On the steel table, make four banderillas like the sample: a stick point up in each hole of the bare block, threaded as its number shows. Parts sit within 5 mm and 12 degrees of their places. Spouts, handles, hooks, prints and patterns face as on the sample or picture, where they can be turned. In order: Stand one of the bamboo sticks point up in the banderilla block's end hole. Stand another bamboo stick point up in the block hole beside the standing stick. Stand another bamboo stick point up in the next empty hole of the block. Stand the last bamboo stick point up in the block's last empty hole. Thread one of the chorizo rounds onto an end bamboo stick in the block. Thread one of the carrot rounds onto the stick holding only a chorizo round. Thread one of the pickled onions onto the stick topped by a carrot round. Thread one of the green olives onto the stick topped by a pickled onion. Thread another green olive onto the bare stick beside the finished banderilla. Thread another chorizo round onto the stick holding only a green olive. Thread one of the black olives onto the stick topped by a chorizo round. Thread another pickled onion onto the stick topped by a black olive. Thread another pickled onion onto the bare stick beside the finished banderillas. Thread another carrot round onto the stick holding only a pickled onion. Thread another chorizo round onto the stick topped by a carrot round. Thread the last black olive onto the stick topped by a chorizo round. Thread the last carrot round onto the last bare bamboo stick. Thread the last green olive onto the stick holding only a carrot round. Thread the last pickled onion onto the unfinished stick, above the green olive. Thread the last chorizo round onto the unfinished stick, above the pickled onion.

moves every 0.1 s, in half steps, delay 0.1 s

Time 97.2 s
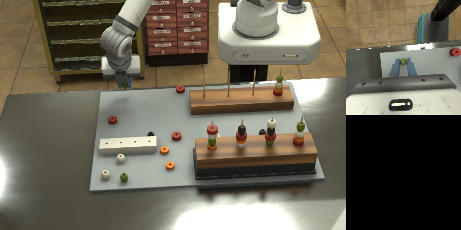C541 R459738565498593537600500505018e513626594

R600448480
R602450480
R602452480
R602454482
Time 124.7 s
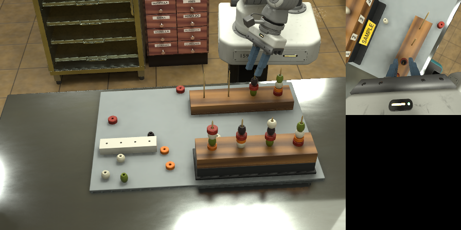C541 R553720553469593479445500583029e567597628

R500500500500500500497
hold
R500498500500500500497
hold
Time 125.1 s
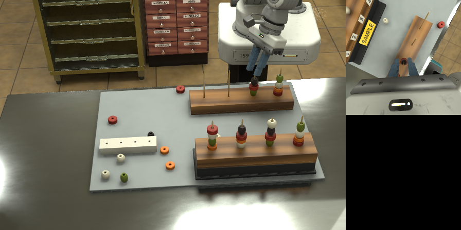C541 R554720553469593479445500583023e567597628

R500500500500500500497
hold
R500500500500500500497
hold
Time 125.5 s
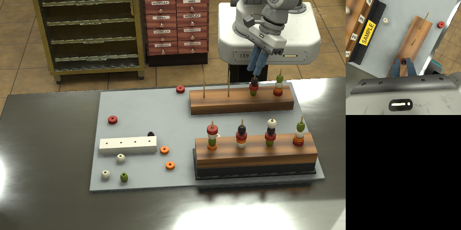C541 R554720553469593479445500583017e567597628

R500498500500500500497
R500500500
hold
hold
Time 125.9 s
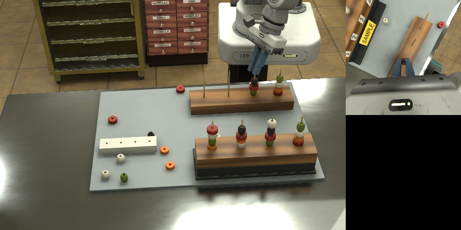C541 R554720553469593479445500583011e567597628

hold
R500508500
R500516500500500502503
R500524500
R500524500500500500500
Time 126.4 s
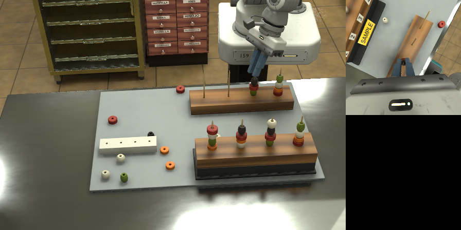C541 R554722553468593480445500583011e567597626

R500522502500500500497
R500514500
R500506500
hold
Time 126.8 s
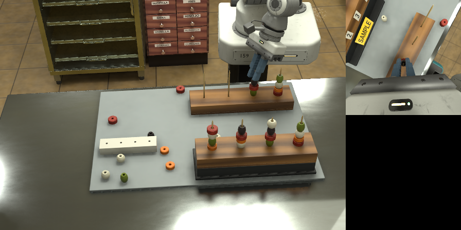C541 R554725553468593479445500583011e567598622

R498504500
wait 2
R500498500500500500503
R500494500500500500512
R500488500
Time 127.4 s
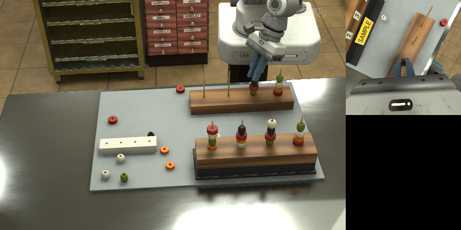C541 R554725553469593479445500583012e567598622

R500484500
R500480500
R498478498
R488480484
